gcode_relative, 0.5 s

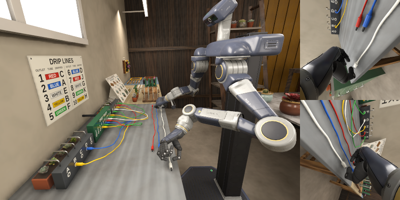R 368 -289 27, -1 -66 -75, 100 0 0, 9, tips 17 30 107, 18 65 108, 6 43 74, -10 40 66, -21 39 59. L 363 356 27, -1 66 -76, -100 -1 0, 9, tips 18 -30 107, 18 -64 108, 7 -44 74, -10 -40 66, -22 -39 59. Base. Camera 424 846 458, 3 -95 -30, -100 -2 -4

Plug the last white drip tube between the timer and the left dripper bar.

T1 G91 G1 X-0.7 Y-0.5 Z-22.3 A0.0 B0.0 C0.5 S9.4
T2 G91 G1 X-0.6 Y0.3 Z-22.6 A0.0 B0.0 C0.0 S9.4
